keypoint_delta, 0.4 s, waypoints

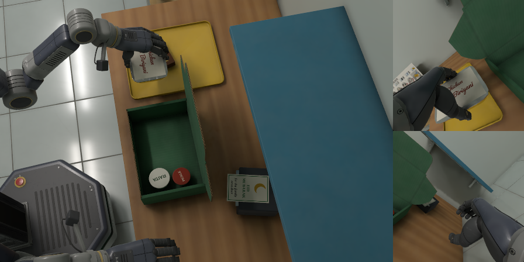R -91 1000 98, 41 91 9, 89 -42 18, 53, tips 15 13 124, 21 81 125, 4 82 125, -12 82 122, -27 84 109. L -154 1124 649, 12 99 2, -97 12 -20, 96, tips 15 7 124, 21 -108 123, 4 -104 125, -13 -106 121, -28 -102 103. Base. Camera 1258, -1 93 36, 100 1 0

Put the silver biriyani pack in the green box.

R500500499497503500505499502t500499500i500500500m500501500r500500500l500501500 L531499358511498502486503496t499486502i500513504m500503500r500504501l500500500 B500500500
